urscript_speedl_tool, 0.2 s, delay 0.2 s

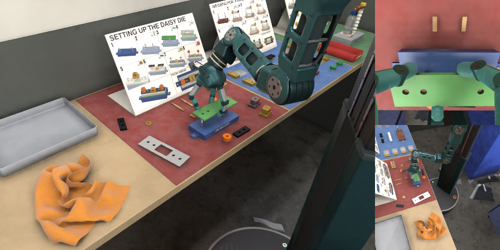R 90 575 888, 0 100 0, 97 0 23, 67, tips 0 -39 151, 33 19 151, -42 24 152. Base. Camera 656, 2 59 80, 100 -3 0

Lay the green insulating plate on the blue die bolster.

speedl(in_tool([0.004, -0.003, 0.016, -0.03, -0.02, 0.01]), a=5)
rq_move(165)
set_thumb([0.000, 0.000, 0.000])
set_index([0.000, 0.000, 0.000])
set_middle([0.000, 0.000, 0.000])
set_base([0.000, 0.000, 0.00])
